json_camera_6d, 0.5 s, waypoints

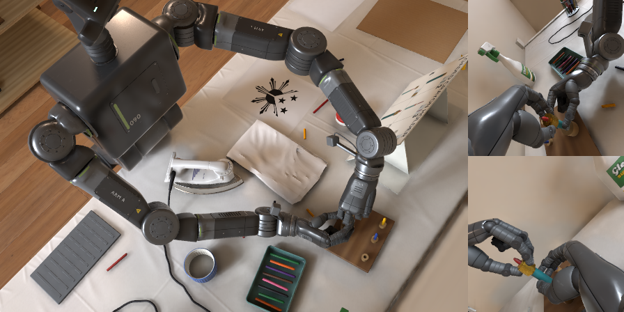R 306 172 1233, 90 -43 10, 42 76 -50, 11, tips 15 33 124, 24 58 125, 6 59 125, -10 42 56, -22 42 51. L 303 145 1191, 19 51 84, 49 -79 37, 15, tips 15 -31 124, 24 -63 125, 6 -60 126, -10 -43 56, -22 -42 51. Base. Camera 1270, -14 -49 -86
{"right": {"position": [0.306, 0.172, 1.233], "rotation": [-0.136, -0.489, -0.862, 0.421, 0.759, -0.497], "gripper": 0.011, "thumb": [0.015, 0.033, 0.124], "index": [0.024, 0.058, 0.125], "middle": [0.006, 0.059, 0.125], "ring": [-0.010, 0.042, 0.056], "little": [-0.022, 0.042, 0.051]}, "left": {"position": [0.303, 0.145, 1.191], "rotation": [-0.850, -0.347, 0.397, 0.493, -0.789, 0.367], "gripper": 0.015, "thumb": [0.015, -0.031, 0.124], "index": [0.024, -0.063, 0.125], "middle": [0.006, -0.060, 0.126], "ring": [-0.010, -0.043, 0.056], "little": [-0.022, -0.042, 0.051]}, "base": [0.000, 0.000, 0.000]}

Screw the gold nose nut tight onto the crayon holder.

{"right": {"position": [0.306, 0.172, 1.233], "rotation": [-0.136, -0.488, -0.862, 0.421, 0.759, -0.496], "gripper": 0.000, "thumb": [0.017, 0.051, 0.117], "index": [0.022, 0.049, 0.122], "middle": [0.006, 0.050, 0.120], "ring": [-0.011, 0.043, 0.056], "little": [-0.021, 0.042, 0.051]}, "left": {"position": [0.302, 0.146, 1.192], "rotation": [-0.672, -0.559, 0.485, 0.719, -0.649, 0.249], "gripper": 0.001, "thumb": [0.015, -0.040, 0.122], "index": [0.022, -0.057, 0.124], "middle": [0.006, -0.056, 0.124], "ring": [-0.010, -0.043, 0.056], "little": [-0.021, -0.042, 0.052]}, "base": [0.000, 0.000, 0.000]}
